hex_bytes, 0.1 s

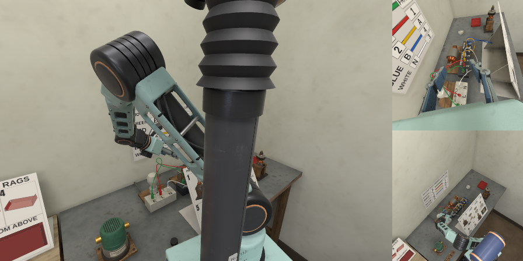R -121 389 750, 42 62 67, 85 -2 -52, 69. Base. Camera 671, 1 34 94, 100 -2 0

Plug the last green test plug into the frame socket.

8128027F18008008007B8800800800
